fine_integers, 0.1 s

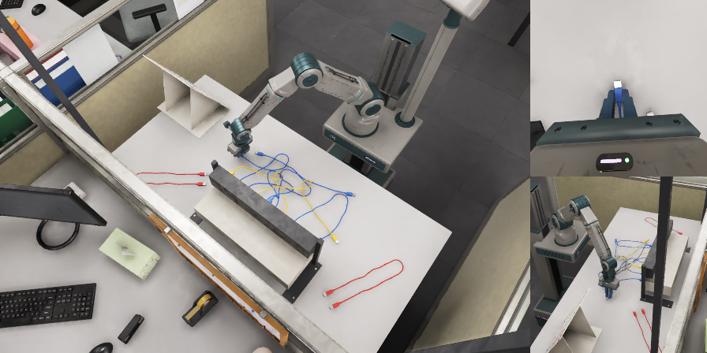R 504 -349 22, -1 -16 -99, -100 6 0, 13. Base. Camera 1088 348 1431, -35 -33 -88, -63 77 -4
50370,-34949,2199,20684,-21978,1715,1274,0,0,0

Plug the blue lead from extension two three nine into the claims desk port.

50386,-34961,5913,20690,-21979,1727,0,-6,0,1
